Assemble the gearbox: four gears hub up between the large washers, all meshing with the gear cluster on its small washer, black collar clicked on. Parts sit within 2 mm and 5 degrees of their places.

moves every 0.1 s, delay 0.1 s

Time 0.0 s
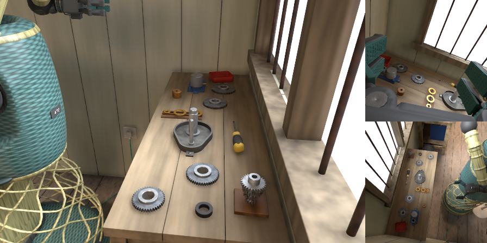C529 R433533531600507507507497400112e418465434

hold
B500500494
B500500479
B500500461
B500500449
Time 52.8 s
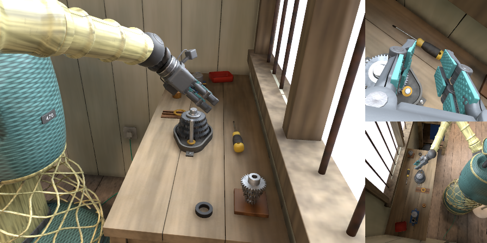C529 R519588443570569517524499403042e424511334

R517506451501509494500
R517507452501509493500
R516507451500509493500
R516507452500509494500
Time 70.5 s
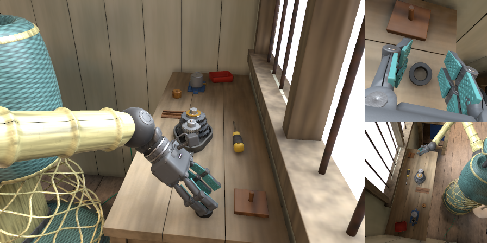C529 R514618376569571484478499402053e398534302

R500507501
R500502501
hold
R500500500500500500477
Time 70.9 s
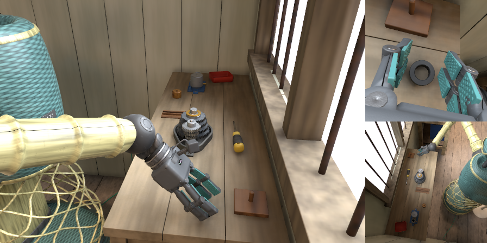C529 R514621376569571484478499402053e399535302

hold
hold
hold
R500498501
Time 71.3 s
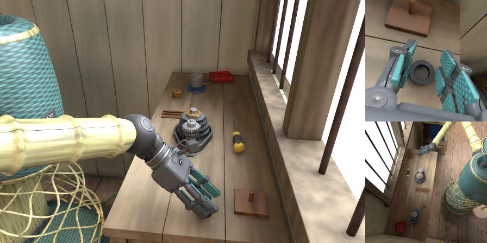C529 R514621376569571484478499402040e399535302

R500491501
R499481504
R499468512500498500500
R499461522500496500500e498481507
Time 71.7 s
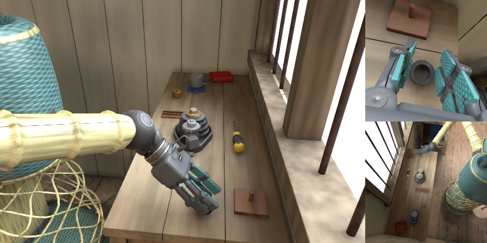C529 R514617376569571484478499402040e398533303

R499463533500495500500
R499470543500493500500
R499477549500491500500
R497483552500491500500
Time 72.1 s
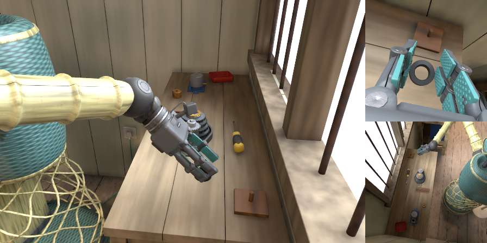C529 R513602390570571490486499401040e400524308

R497488553500491500500
R498490554500490500500
R498491555501490500500
R498490555501490500500e524491524
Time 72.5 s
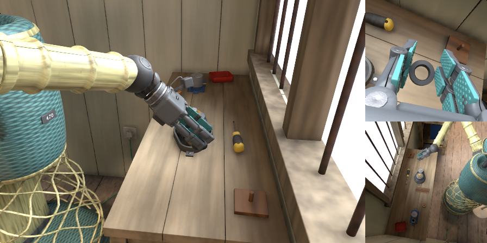C529 R513596413570571499500499400040e410517318

R497491554500491500500e525492526
R497491554500491500500
R497492555501490500500
R498493554501490500500
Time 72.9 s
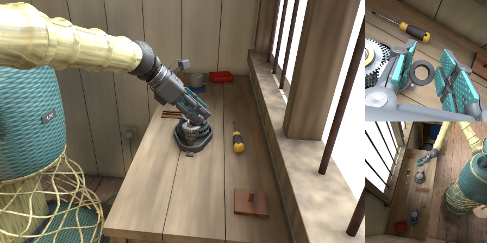C529 R512592437570571509514499401040e421512330

R498497551500491499500
R498501546500492500500
R498506533501494500500
R499510518501496500500
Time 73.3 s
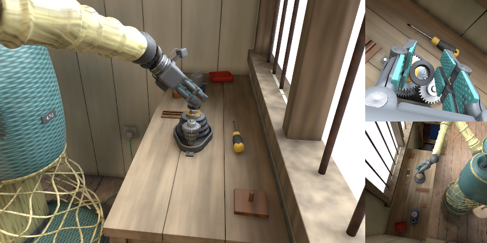C529 R511591459568571518527499404040e431509343

R500508506
hold
hold
hold
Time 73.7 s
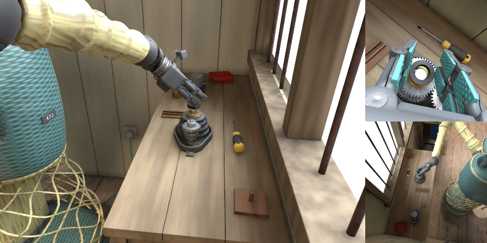C529 R511594464567571521530500405040e434511346

R500505500
R500509500
R500511500
R500511499
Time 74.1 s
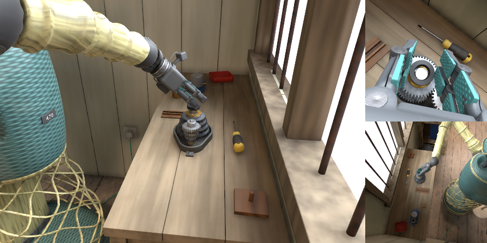C529 R511596464567571521530500405040e435512346

R499511500
R500509500
R499508500
R500510500
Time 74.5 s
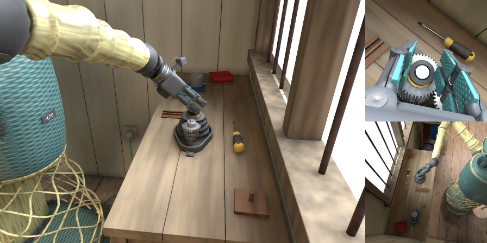C529 R511599464568571521530500405040e437514345

R500511500
hold
hold
R500506500
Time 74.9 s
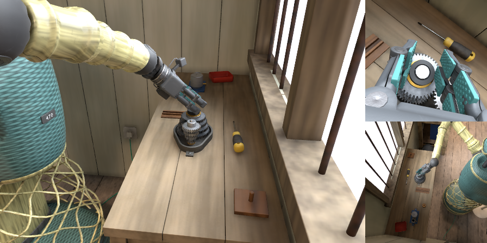C529 R511599464568570521530500405040e437515345

R500503500
R500500500
R499498500
R499497500
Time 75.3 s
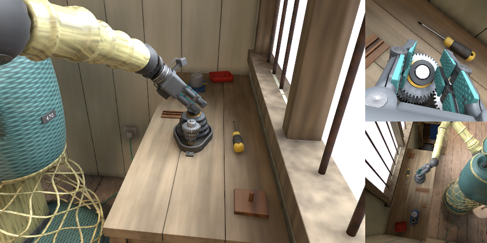C529 R511599464568571521530500405040e437514345

hold
hold
hold
R499498500500500500529
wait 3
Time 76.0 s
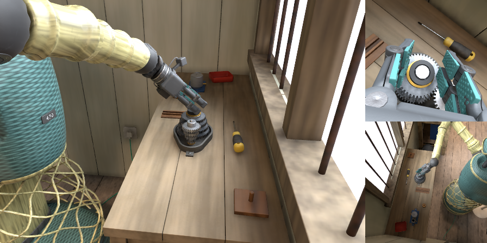C529 R511599463568571521530500405059e436514345

R500500501
R500492501
R499482500
R491471497
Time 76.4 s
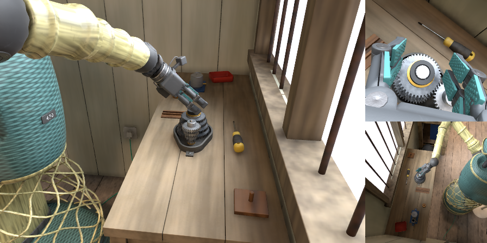C529 R511597464567571521530500405069e436513346

R482465494
R470465490
R461471488e469483482
R459477487e469486481
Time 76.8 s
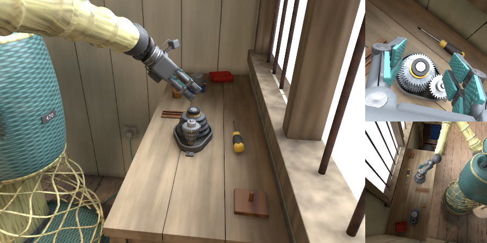C529 R503584461568571521530500405069e426504342

R462481488e470488483
R470486491e477491488
R480491494e484494492
R491497497e493498497
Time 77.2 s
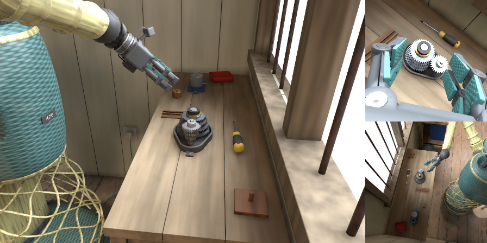C529 R487575456568570521530500405069e413499335

hold
hold
R500500500
hold
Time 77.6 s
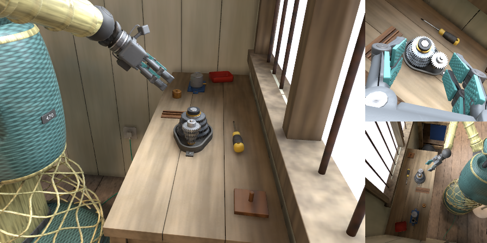C529 R485574455568571521530500405069e411498333

R500500501
hold
hold
hold
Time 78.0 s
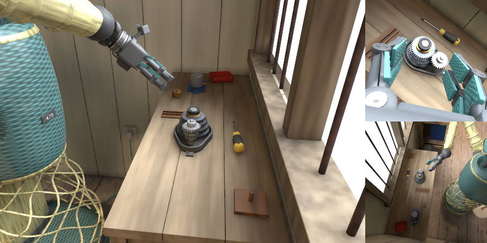C529 R485574455567571521530500405069e411498334

hold
hold
hold
hold
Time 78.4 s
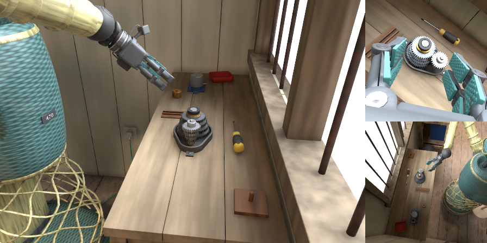C529 R485574455567571521530500405069e411498334

hold
hold
hold
hold
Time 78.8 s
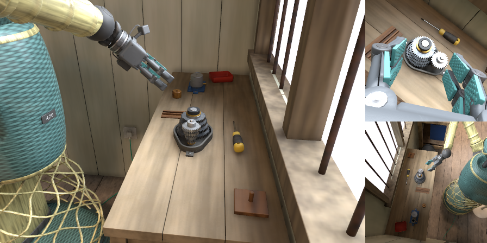C529 R485574455567571521530500405069e411498334

done
